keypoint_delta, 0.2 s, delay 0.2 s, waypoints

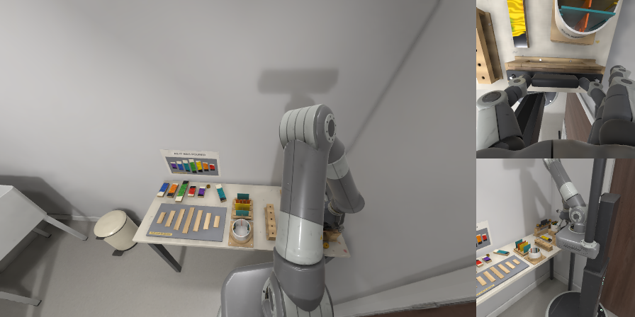R 408 778 376, 1 99 15, 100 0 -8, 91, tips 0 -59 176, 30 106 171, 0 56 178, -30 98 175. Base. Camera 923, 0 67 74, 100 0 0

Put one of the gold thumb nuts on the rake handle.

R500500501484500497515499499t500493500i500517488m500508500r500518489 B500500500
